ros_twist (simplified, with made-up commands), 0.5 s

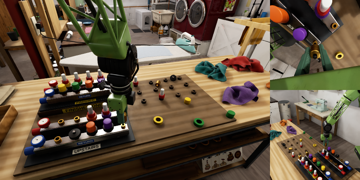R 603 30 964, -1 0 -100, 100 8 -1, 26. Base. Camera 272 -137 1367, 76 27 -59, 33 -94 0

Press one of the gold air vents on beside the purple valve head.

twist: {linear: {x: 0.000, y: 0.002, z: -0.009}, angular: {x: 0.00, y: 0.00, z: 0.00}}
gripper: {position: 0.016}
cmd_vel: {linear: {x: 0.000, y: 0.000}, angular: {z: 0.000}}
